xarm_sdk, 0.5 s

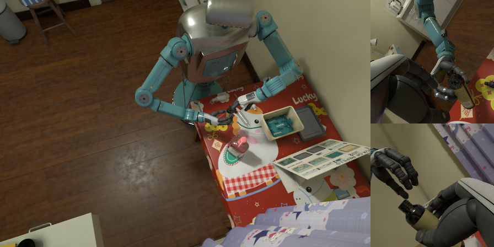R 446 -80 888, 1 100 0, 92 -1 38, 30, tips 16 24 125, 22 68 126, 4 69 125. L 472 -40 968, 15 -10 -98, 28 96 -5, 41, tips 15 -19 125, 21 -75 125, 5 -74 125. Base. Camera 834 -537 2061, -34 17 -93, 39 92 3
right.set_servo_cartesian([445.7, -79.7, 888.0, 90.1, -67.6, 179.4])
right.set_gripper_position(263)
right.move_thumb(15.6, 23.9, 124.6)
right.move_index(21.8, 68.1, 125.9)
right.move_middle(3.7, 69.0, 125.2)
left.set_servo_cartesian([472.4, -40.3, 968.2, -176.9, 9.6, 164.1])
left.set_gripper_position(361)
left.move_thumb(15.2, -19.0, 124.5)
left.move_index(21.5, -75.3, 125.1)
left.move_middle(4.6, -74.3, 124.9)
base.move(0.0, 0.0, 0.0)

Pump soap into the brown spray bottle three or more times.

right.set_servo_cartesian([537.6, -143.6, 929.4, 112.7, -56.9, 151.8])
right.set_gripper_position(134)
right.move_thumb(18.0, 44.8, 118.6)
right.move_index(20.9, 53.3, 121.8)
right.move_middle(4.3, 63.5, 123.4)
left.set_servo_cartesian([586.1, -48.8, 940.9, -161.9, 2.1, 175.5])
left.move_thumb(15.2, -18.6, 124.5)
left.move_index(21.4, -75.3, 125.1)
left.move_middle(4.7, -74.0, 124.9)
base.move(-0.2, -0.1, 0.0)
